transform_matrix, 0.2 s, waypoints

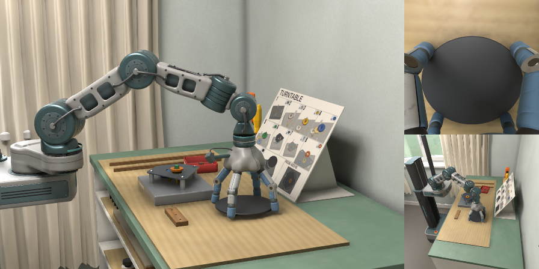R 577 -358 30, 0 0 -100, 71 70 0, 155, tips 0 -87 158, 88 0 157, 0 87 157, -86 0 157. Base. Camera -41 -1891 578, 30 93 -21, 95 -32 -2
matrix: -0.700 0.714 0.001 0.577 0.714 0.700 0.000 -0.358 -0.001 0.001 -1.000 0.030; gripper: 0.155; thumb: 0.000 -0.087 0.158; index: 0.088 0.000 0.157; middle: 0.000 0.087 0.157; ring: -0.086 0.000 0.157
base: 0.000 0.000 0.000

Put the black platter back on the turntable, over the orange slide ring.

matrix: -0.700 0.714 0.001 0.577 0.714 0.700 0.000 -0.358 -0.001 0.000 -1.000 0.030; gripper: 0.137; thumb: 0.000 -0.071 0.161; index: 0.065 0.000 0.162; middle: 0.000 0.065 0.162; ring: -0.065 0.000 0.162
